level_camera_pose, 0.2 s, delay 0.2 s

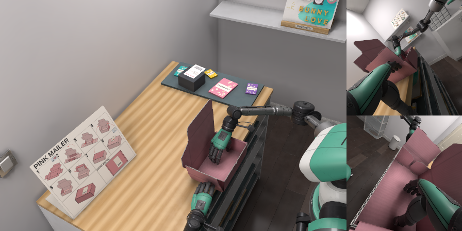R 124 1297 1071, -2 100 1, -63 -1 -77, 78, tips 15 0 124, 21 94 125, 4 94 125, -13 94 121, -27 92 108. L 39 1286 811, 15 85 50, -29 52 -80, 96, tips 15 19 118, 21 -119 115, 4 -121 114, -12 -121 113, -29 -117 92. Base. Camera 2173, -6 69 72, 100 8 0
R531824518498600501437499423078t500500500i500500500m500500500r500500500l500500500 L510821453515585550471552420096t500500500i500500500m500500500r500500500l500500500 B500500500

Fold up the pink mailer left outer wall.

R531829518501600501437501423075t500506501i500499500m500504502l499503499 L508814460518585550470553421096t501491503i500507504m500505503r500505503l500504504
